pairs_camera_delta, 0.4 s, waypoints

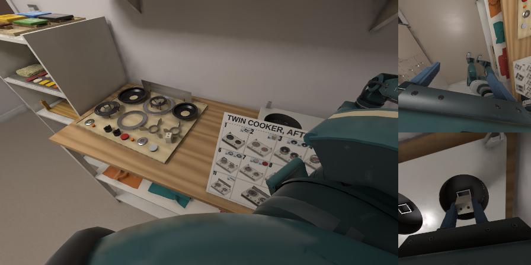R 593 -8 640, 0 69 72, 93 27 -26, 33. L -413 49 50, 0 70 72, 83 -40 39, 110. Base. Head -34 46. Camera 563, 0 -70 -72

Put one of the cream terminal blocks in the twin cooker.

R: position x=-1 y=+5 z=+5 rotation rx=+0.0 ry=-0.1 rz=-0.1 grip=-10 | L: position x=+0 y=+0 z=+0 | base forward=+0 left=+0 turn_left=+0.0
